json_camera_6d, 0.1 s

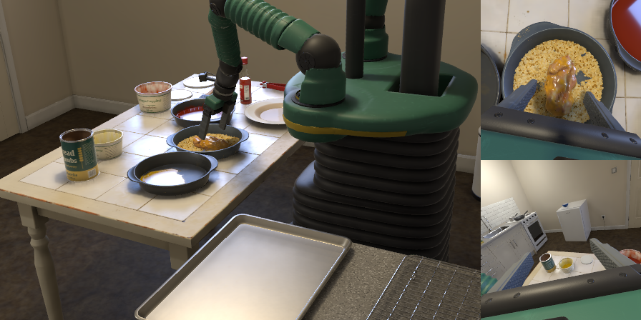R -21 -534 1997, -96 28 9, -2 -35 94, 110. L -92 -99 2116, -24 75 61, 63 -36 69, 91. Camera 876, -5 -90 -42
{"right": {"position": [-0.021, -0.534, 1.997], "rotation": [-0.291, -0.893, -0.343, -0.016, -0.354, 0.935], "gripper": 0.110}, "left": {"position": [-0.092, -0.099, 2.116], "rotation": [-0.739, -0.550, 0.389, 0.629, -0.358, 0.690], "gripper": 0.091}}

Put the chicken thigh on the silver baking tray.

{"right": {"position": [-0.021, -0.534, 1.998], "rotation": [-0.291, -0.893, -0.343, -0.017, -0.354, 0.935], "gripper": 0.110}, "left": {"position": [-0.098, -0.073, 2.136], "rotation": [-0.753, -0.546, 0.367, 0.609, -0.366, 0.704], "gripper": 0.090}}
